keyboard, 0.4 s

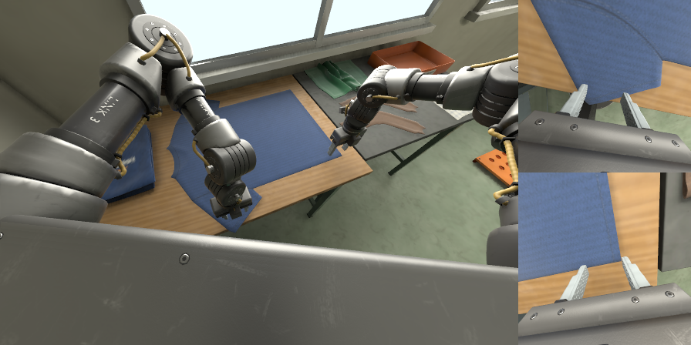R 324 571 435, 0 100 0, 93 0 38, 61. L -80 574 174, 0 100 0, 93 1 38, 61. Base. Head 6 60. Camera 618, 0 87 50, 100 0 0

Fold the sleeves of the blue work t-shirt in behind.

R> a2 f21 s4 x6 L> d3 f20 s10 x6
